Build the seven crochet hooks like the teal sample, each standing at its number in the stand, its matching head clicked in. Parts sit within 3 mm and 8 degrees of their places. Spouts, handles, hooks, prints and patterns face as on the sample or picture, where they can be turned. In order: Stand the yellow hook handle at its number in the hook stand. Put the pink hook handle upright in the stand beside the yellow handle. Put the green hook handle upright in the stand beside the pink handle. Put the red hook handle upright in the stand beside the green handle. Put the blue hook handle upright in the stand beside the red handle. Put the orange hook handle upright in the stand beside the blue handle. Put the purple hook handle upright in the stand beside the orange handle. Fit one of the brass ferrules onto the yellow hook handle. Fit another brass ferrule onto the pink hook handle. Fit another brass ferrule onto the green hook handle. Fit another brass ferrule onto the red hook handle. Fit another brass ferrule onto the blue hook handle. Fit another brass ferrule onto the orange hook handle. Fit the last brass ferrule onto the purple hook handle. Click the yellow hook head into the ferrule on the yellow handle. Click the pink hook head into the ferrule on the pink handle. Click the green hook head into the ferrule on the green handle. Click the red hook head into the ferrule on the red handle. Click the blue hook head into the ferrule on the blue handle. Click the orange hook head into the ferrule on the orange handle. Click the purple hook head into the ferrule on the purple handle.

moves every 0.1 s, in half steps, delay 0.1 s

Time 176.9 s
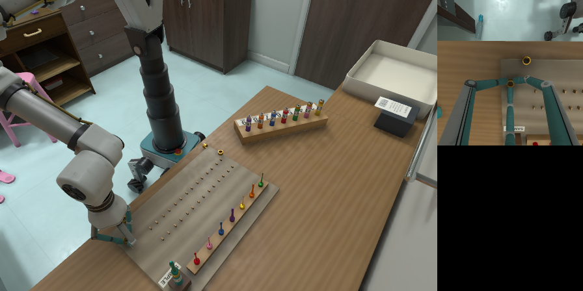C548 R433674325500600500593500537013t500488698i511507699m488507699e370551373

R514456516500498500500
R533448531500496500500
R559450555500494500500
R581454575500494500500
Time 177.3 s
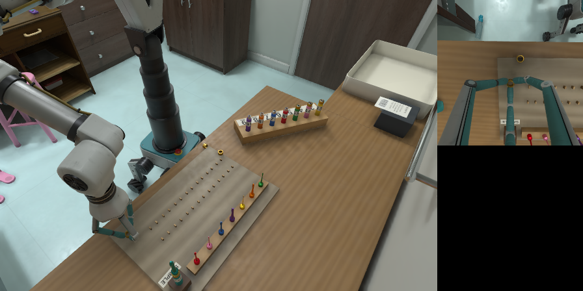C548 R436667328500600500593500538012t500488698i511507699m489507699e369548373

R599462589500492500500
R605468594500492500500
R608472597500492500500
R606474597500492500500
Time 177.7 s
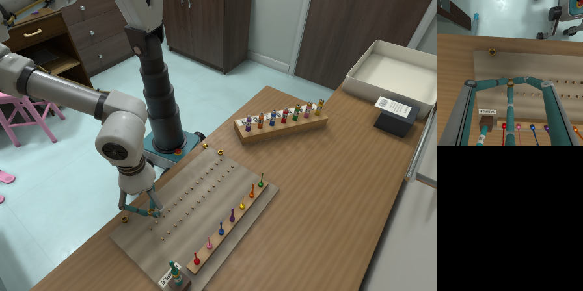C548 R451662342499600500591501542012t500488698i511507699m489507699e371551372

R608474597501492497500
R608474597502492499500e559560487
R607474595500492500500e571566489
R608472597500492500500e578564491
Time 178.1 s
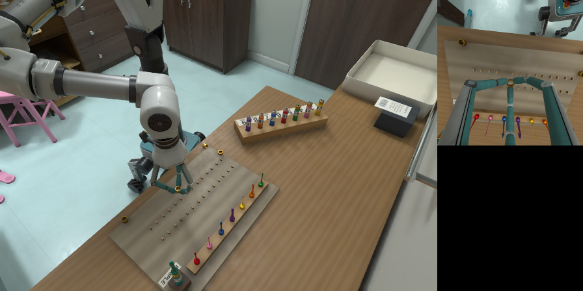C548 R469658358500600500589500546012t500488698i511507699m489507699e379561370

R608474597500490500500
R606474597
R608474597500492500500
R608474597500492500500
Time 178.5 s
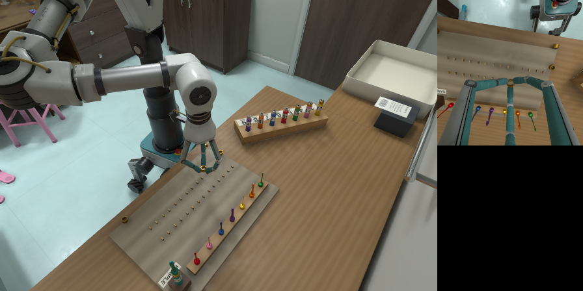C548 R485654372500600500587500550012t500488698i511507699m489507699e394573369

R607474595499490498500
R605474595499490498500
R605472595499492498500
R606472597500492500500
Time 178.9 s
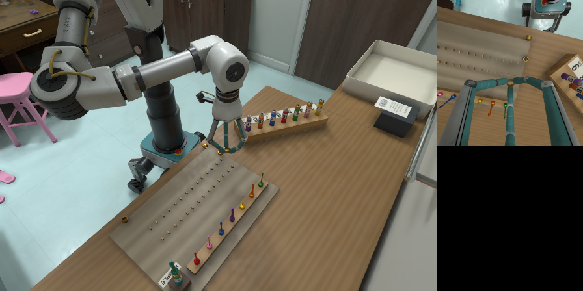C548 R505650389500600500584500555012t500488698i511507699m489507699e412583371

R606474597500492500500
R606474597500492500500
R608472597499492498500e624506542
R608472597499492498500e623480538
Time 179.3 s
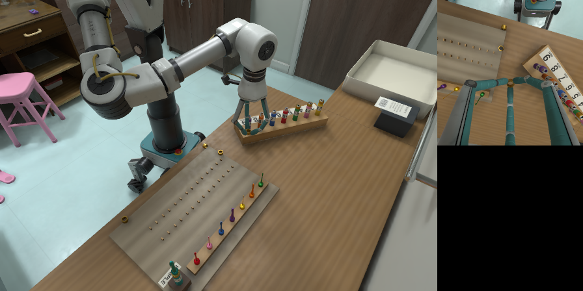C548 R522646405500600500581500558012t500488698i511507699m489507699e433588377

R607472595499492498500e620472543
R605474595500492500500e617474553
R603474594500492500500t500512496i481488491
R600476591499492498500
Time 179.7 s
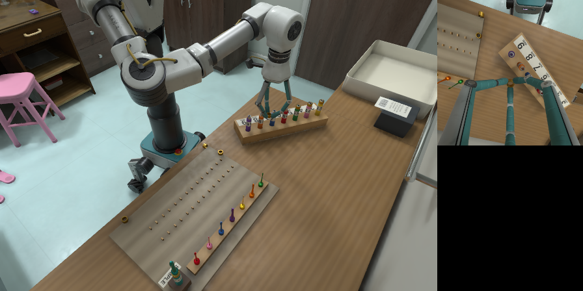C548 R538642419500600500579500561012t500488698i511507699m489507699e454585385

R587478579499492498500
R571480566
R549486546
R531490531499498498500
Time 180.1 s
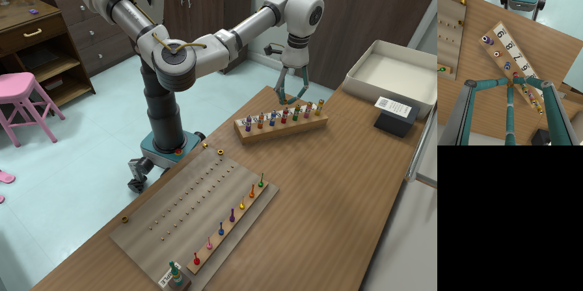C548 R553639432500600500576500565012t500488698i511507699m489507699e470583396

R515494518
hold
hold
hold
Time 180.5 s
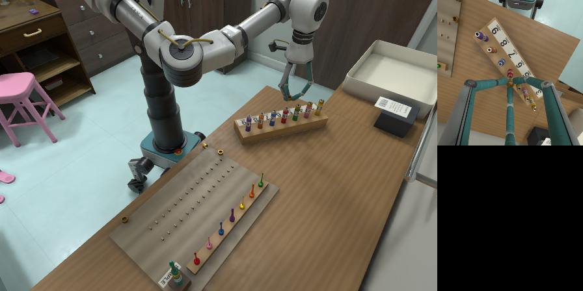C548 R557638436500600500576500565012t500488698i511507699m489507699e474582400

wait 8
R499498503
hold
hold
hold
hold
hold
R499512503t500516495i476486489m524487490
R496524501502500499500t500517494i475485488m525486488
R496538501
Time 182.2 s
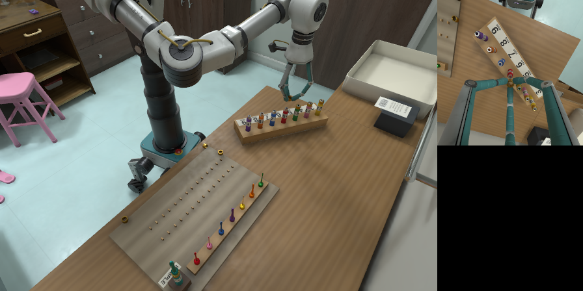C548 R557638436501600500576500565012t500488698i511506699m489507699e474582400

R496540501504500499500
R497536503
R497526503
R499514503
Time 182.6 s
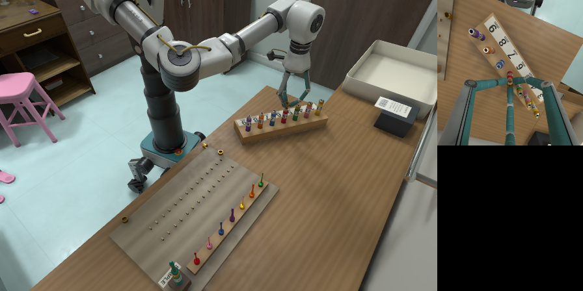C548 R557646436501600502576498566012t500488698i511506699m489506698e472586400

R499508503
R501504502
R501504502
R501504502
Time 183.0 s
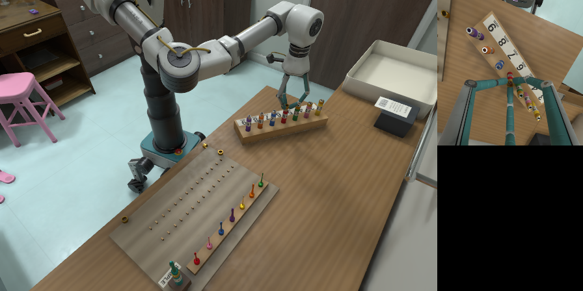C548 R557648436501600502576498565012t500488698i511506699m489506698e472587400

R501506502
R499510503
R499512503
Rt500518494i474486488m523486490
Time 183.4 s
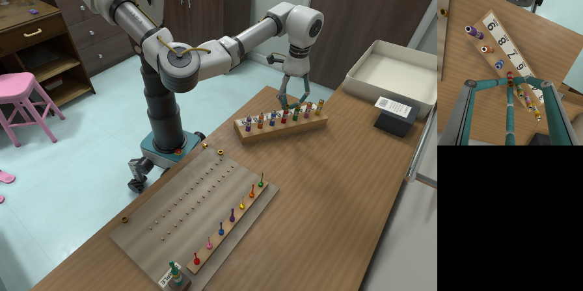C548 R557648436501600502576498565012t500488698i511506699m490506698e472587400

hold
hold
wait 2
R499508503t500520492i472484486m526484487
R499512503m527484487
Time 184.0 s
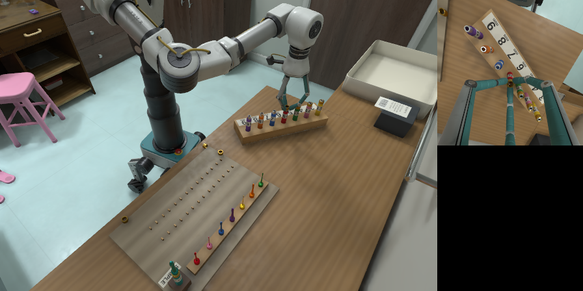C548 R557649436501600502576498565012t500488698i511506699m489506698e472587401

R497516503
R497518503
R497518503
R496516501
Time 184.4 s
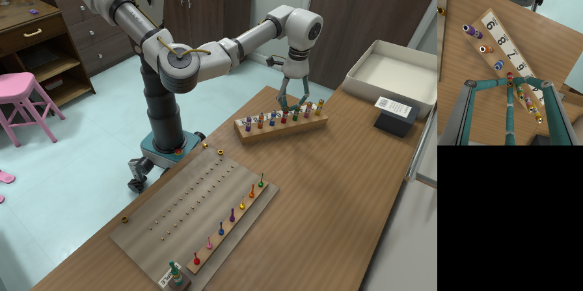C548 R557650436501600502576498565011t500488698i511506698m489506698e472588401

hold
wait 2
R499510503
hold
hold
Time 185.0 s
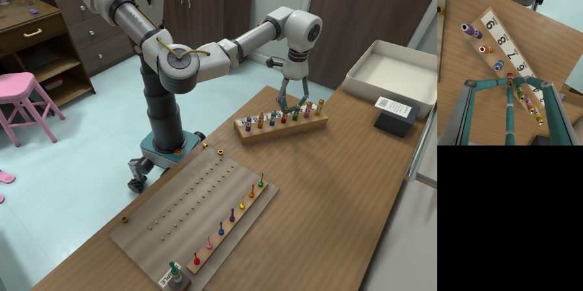C548 R557651436502600502576498565011t500488698i511506698m489506698e471588401

hold
R497504503t500518494i474484488m525486489
R497498503500506500500t500517495i476485489m524487490
R497498503500540500500t500516495i477486489m523487490
R497498503500578500500t500515495i478487490m522488491
R498500505500608500500i478488490m521488491e499524513
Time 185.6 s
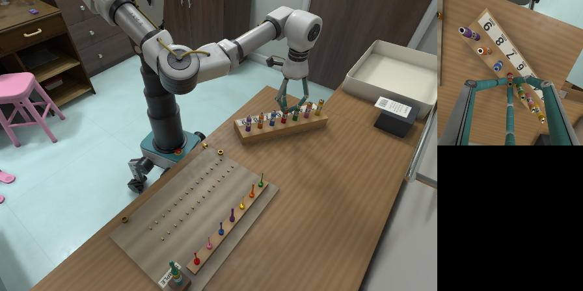C548 R557651436502600502582498557012t500488699i511506698m489506698e471589401

R498500505500616500500t500515495m520488492
R500500504500586500500i479489491
R499500503500550500500
Rm520489491
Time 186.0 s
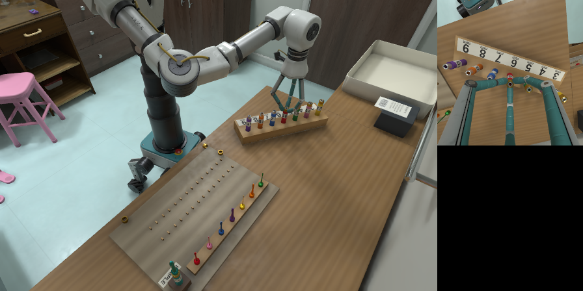C548 R557651436502600501600498504012t500488699i511506698m489506699e471593403

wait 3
Rt500510497i486492495m514492495
Rt500503499i496497499m504498499
R499498503t500499500i501500500m499500500
Rt500499500i501501500m499501500
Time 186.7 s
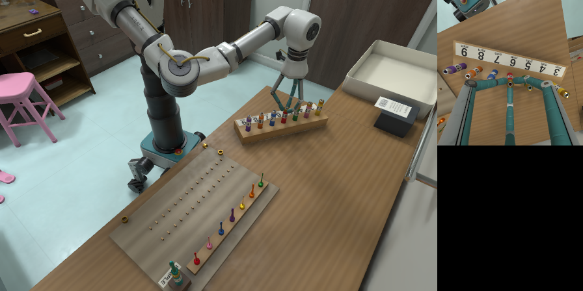C548 R557651436502600500600498499012t500488699i511506699m489506699e471593404

Rt500498500i501501500m499501500
Rt500498500i501501500m498501500
Rt500498500
Rt500498500i501501500
Rt500498500i502501500m499501500
hold
Rm499501500
Rt500499500
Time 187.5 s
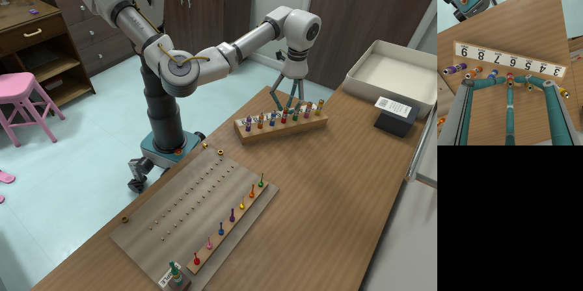C548 R557651436502600501600498499022t500482699i515509699m485509699e471593404

Ri501500500
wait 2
R499486503
R496474501
R484458491500498500500e494478479
R466454478498496501500e479462454
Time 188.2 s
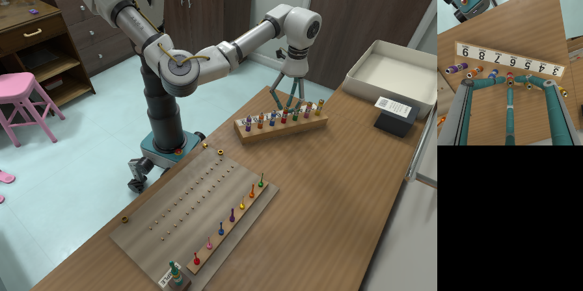C548 R557649436502600501600498499024t500481699i516509699m484509699e471593403

R437464457498494501500e450468433
R410482441501492502500e422482422
R392498427501492502500
R386508421501490502500
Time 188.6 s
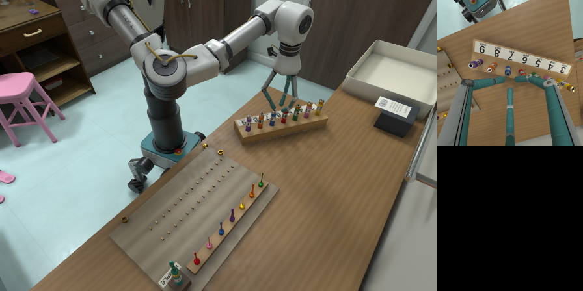C548 R549644430502600500600498502024t500481699i516509699m484509699e464588394

R386512421501490502500
R386514421501490502500
R384516423499490503500
R386514421499490503500
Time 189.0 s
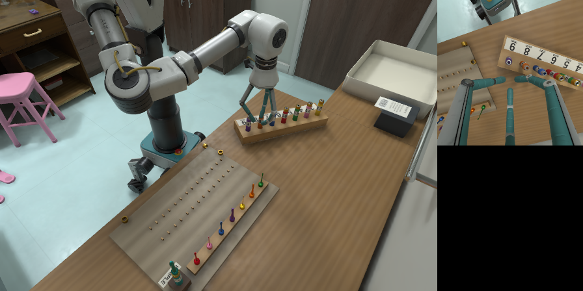C548 R530646416502600501600498507024t500481699i516509699m484509699e445589382

R384514421499490503500
R386514421501492502500
R386514421500492500500
R386514421500492500500
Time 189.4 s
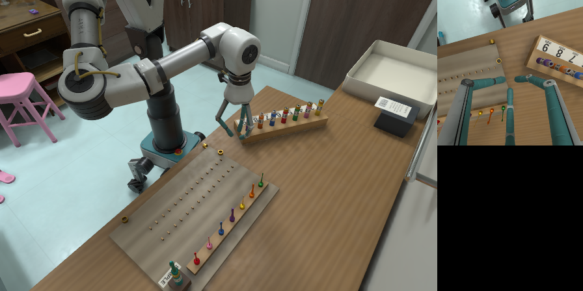C548 R509649401501600500599499513024t500481699i516509699m484509699e424585374

R384514421498490501500
R386514421499490503500
R386514423499490503500
R386514421501490502500
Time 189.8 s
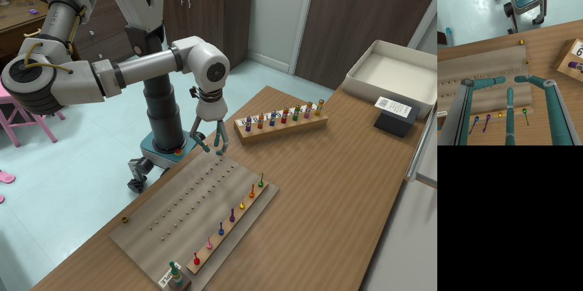C548 R490652387501600500598499519024t500481699i516509699m484509699e402577370

R386514421500490500500
R386512421500490500500
R386512421498492501500
R386512421498492501500
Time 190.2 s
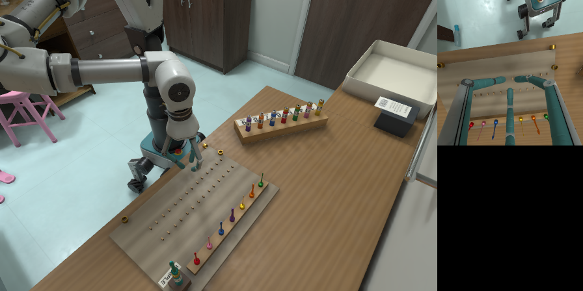C548 R471655373501600500597499524024t500481699i516509699m484509699e383564370

R386514421498492501500
R386514421500490500500
R386514421501490502500
R386514421501490502500
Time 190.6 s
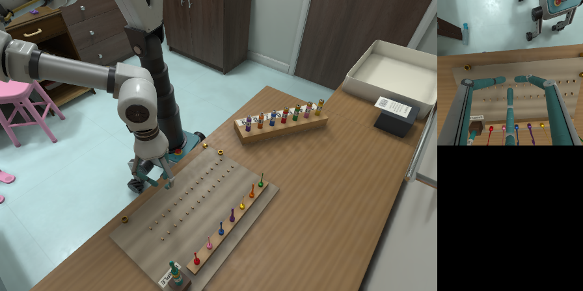C548 R455657361501600500596499529024t500481699i516509699m484509699e370549373

R388516422498492501500
R395522428498492501500
R410528440498492501500
R430534453
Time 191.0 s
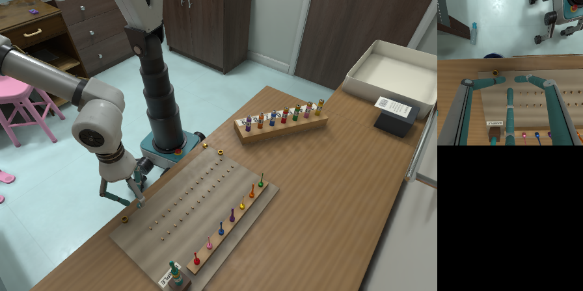C548 R435661346500600500594500534024t500481699i516509699m484509699e364538376

R457534471500496500500
R476528486
R490516497500498500500
hold
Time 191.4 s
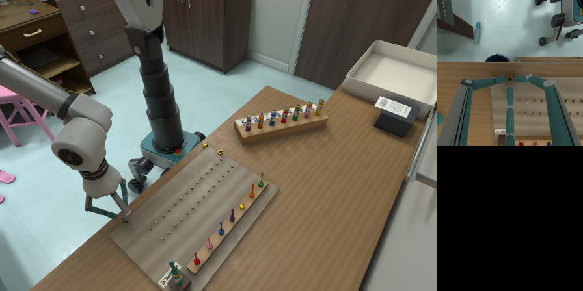C548 R428667341500600501593500536024t500481699i516509699m484509699e363537377

hold
hold
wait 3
R501506504
R501516504
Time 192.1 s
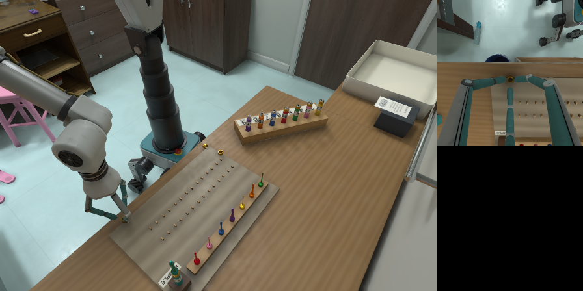C548 R427667341500600500593500537024t500481699i516509699m484509699e363538377

R501526504
R499530503
R499526503
R499520503
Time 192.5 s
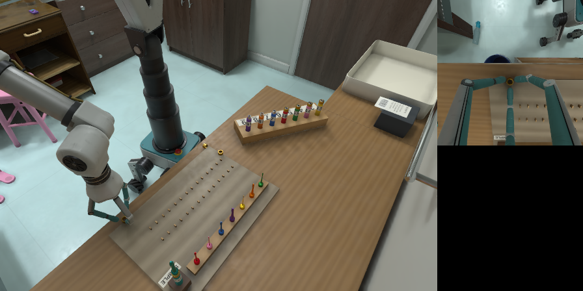C548 R427672341500600501593500537024t500481699i516509699m484509699e364540376

hold
hold
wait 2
Rt500504500i496498500m504498500
hold
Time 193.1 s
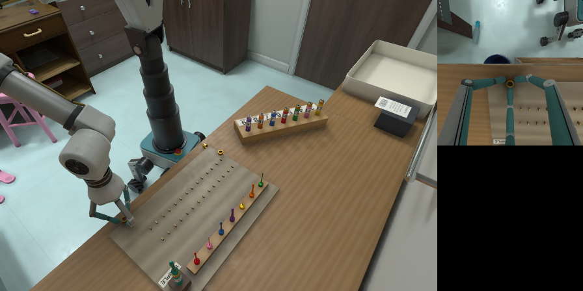C548 R427674341500600500593500537024t500481699i516509699m484509699e365542375

Ri496498500
Rt500504500i496498500m504498500
Ri496498500
Rt500501500i498499499m502499499
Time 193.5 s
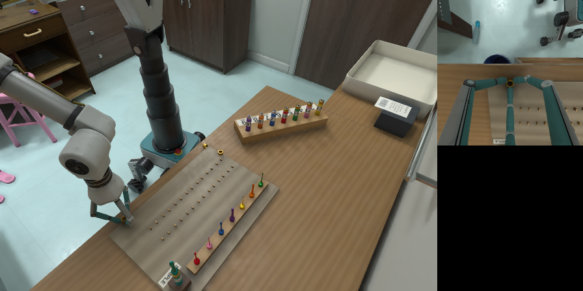C548 R427674341500600500593500537016t500486699i512507700m488507699e365542375

Rt500504498i493496497m507496497
Rt500508497i488493495m512493495
Rt500510496i486492494m513492494
Rm513492495
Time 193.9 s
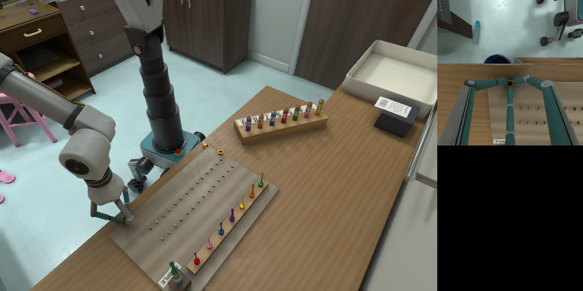C548 R427674341500600500593500537013t500487699i511506699m489507699e365542375

hold
Ri487493495
hold
hold
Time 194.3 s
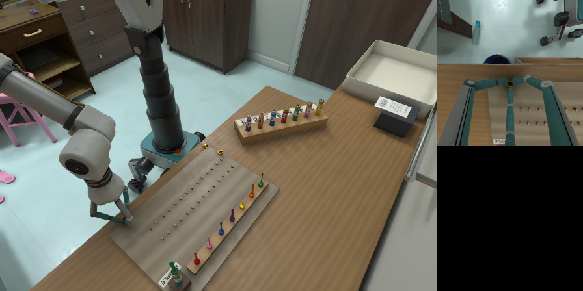C548 R427674341500600500593500537013t500487698i511506699m489507699e365542375

R501486502t500512496i483490493m516490493
R502474506i482490493m517490493
R516458513498498501500
R532448529498496501500m518490493
R560448548500494500500
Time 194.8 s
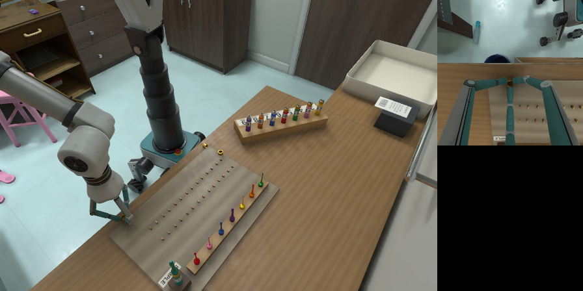C548 R428671341500600500593500537012t500487698i511506699m489507699e364540376

R582452566500492500500
R599460579500492500500
R608466584500492500500
R610470585500492500500
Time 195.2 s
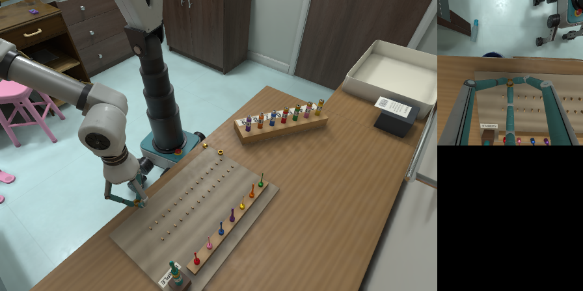C548 R440663350500600500591500541012t500487698i511506699m489507699e365541375

R611472587500492500500
R611472587502492499500
R610472585500492500500
R608472586500490500500e575582483
